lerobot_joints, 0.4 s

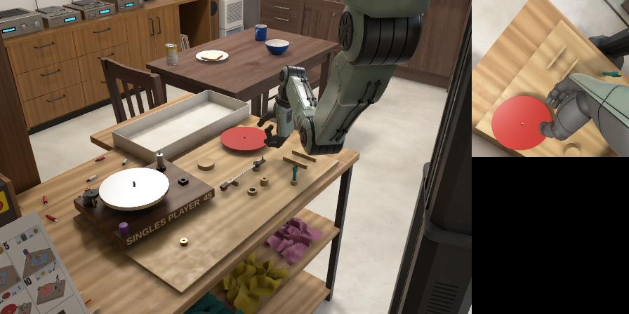R joints 64 30 71 12 -90 136, 429 -571 105, 76 -25 -61, -57 20 -80, 44, tips 20 25 149, 31 88 150, 8 88 150, -13 48 79. Torso joints 734. Base. Camera 56 831 869, 28 -81 -52, -94 -33 0
{"j1.pos": 64.1, "j2.pos": 29.8, "j3.pos": 71.0, "j4.pos": 11.6, "j5.pos": -90.1, "j6.pos": 135.9, "grip.pos": 38, "thumb_x.pos": 19.8, "thumb_y.pos": 25.0, "thumb_z.pos": 148.6, "index_x.pos": 30.7, "index_y.pos": 87.5, "index_z.pos": 149.6, "middle_x.pos": 7.9, "middle_y.pos": 88.2, "middle_z.pos": 149.6, "ring_x.pos": -13.4, "ring_y.pos": 48.2, "ring_z.pos": 79.4, "t1.pos": 734.0, "forward.pos": 0.0, "left.pos": 0.0, "turn_left.pos": 0.0}

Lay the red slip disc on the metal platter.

{"j1.pos": 64.8, "j2.pos": 31.6, "j3.pos": 65.8, "j4.pos": 10.6, "j5.pos": -86.5, "j6.pos": 136.1, "grip.pos": 38, "thumb_x.pos": 19.9, "thumb_y.pos": 24.9, "thumb_z.pos": 148.6, "index_x.pos": 30.8, "index_y.pos": 87.5, "index_z.pos": 149.6, "middle_x.pos": 7.9, "middle_y.pos": 88.2, "middle_z.pos": 149.6, "ring_x.pos": -13.4, "ring_y.pos": 48.2, "ring_z.pos": 79.5, "t1.pos": 734.0, "forward.pos": 0.0, "left.pos": 0.0, "turn_left.pos": 0.0}
